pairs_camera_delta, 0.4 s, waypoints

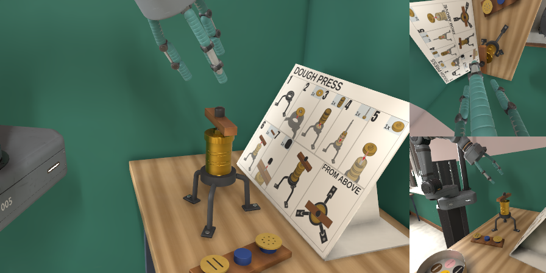R 6 -123 704, 39 60 70, -44 79 -43, 70. Base. Camera 438, 1 -94 -34

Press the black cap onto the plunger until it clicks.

done
